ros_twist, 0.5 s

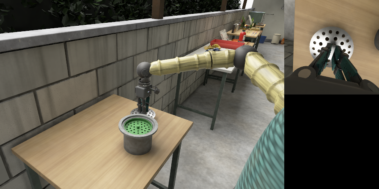R 783 -322 64, 0 0 -100, -17 99 0, 13. Camera 162 380 622, 60 -67 -44, -73 -68 4

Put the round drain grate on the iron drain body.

twist: {linear: {x: -0.067, y: 0.086, z: 0.197}, angular: {x: 0.00, y: 0.00, z: 0.00}}
gripper: {position: 0.000}
